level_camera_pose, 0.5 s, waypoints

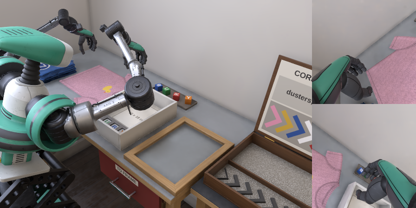R -95 690 1344, 0 100 0, 71 0 71, 41, tips 15 19 124, 21 75 125, 4 76 125, -12 79 122, -27 80 109. L -340 730 1574, 0 100 -1, -71 0 -70, 46, tips 15 -17 124, 21 -77 126, 4 -78 125, -12 -78 122, -27 -80 109. Base. Camera 873, 1 56 83, 100 -2 0
R476672586500600500571500571041t500500500i500500500m500500500r500500500l500500500 L415683643500600499429500430046t500500500i500500500m500500500r500500500l500500500 B500500500

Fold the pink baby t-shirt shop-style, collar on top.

R469702604500600501571500571047t500497500i500502500m500501500 L424704649500600500429500430048t500502500i500499500l500501500
